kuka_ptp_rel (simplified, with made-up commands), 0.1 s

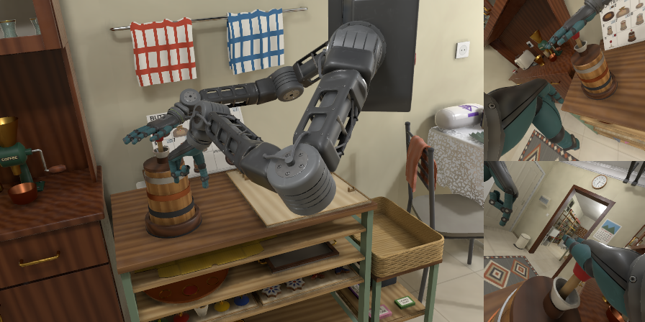R joints 53 9 -55 57 92 -39 -54, 666 98 273, 19 44 -88, 34 81 48, 30, tips 57 104 74, 27 143 96, 4 154 102, -17 145 97. L joints 10 60 -24 129 38 -69 38, 463 260 269, -1 -1 -100, -99 17 0, 55, tips 15 1 125, 15 -94 126, 6 -44 74, -10 -40 66. Torso joints 537. Base. Camera -45 1188 749, 33 -86 -38, -94 -32 -8

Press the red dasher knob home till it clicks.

R: PTP_REL {A1 -0.04, A2 0.05, A3 -0.03, A4 0.10, A5 -0.02, A6 0.03, A7 0.06}
R: GRIP(29.3)
R: SET_thumb({thumb_x -1.6, thumb_y 0.6, thumb_z -0.2})
